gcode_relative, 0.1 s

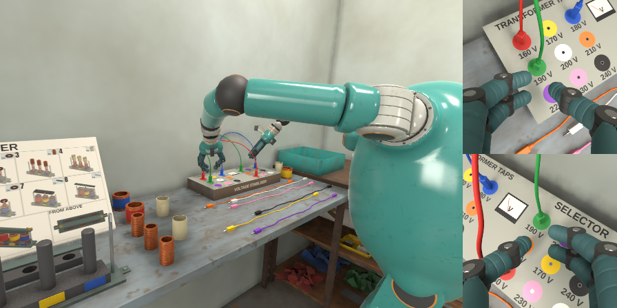R 688 -96 137, 43 39 -81, 61 -79 -6, 16, tips 0 -17 145, 12 17 147, -12 16 146. L 642 201 131, 40 -36 -84, -55 -83 9, 17, tips 0 17 145, 12 -16 147, -12 -16 146. Base. Camera -166 860 411, 71 -67 -21, -68 -73 5

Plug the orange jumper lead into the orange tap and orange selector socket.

T1 G91 G1 X-4.8 Y-4.3 Z4.6 A-3.7 B0.8 C1.5 S16.7
T2 G91 G1 X-3.3 Y2.5 Z4.2 A3.2 B0.8 C-1.3 S16.5
